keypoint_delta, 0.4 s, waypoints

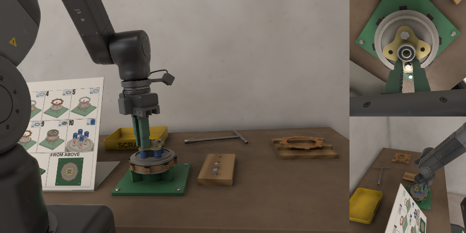R -94 200 664, 0 100 0, 59 0 -81, 14. Base. Camera 1128, -2 21 98, 100 8 0

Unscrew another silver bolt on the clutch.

R489500490501499501501500501 B501500501
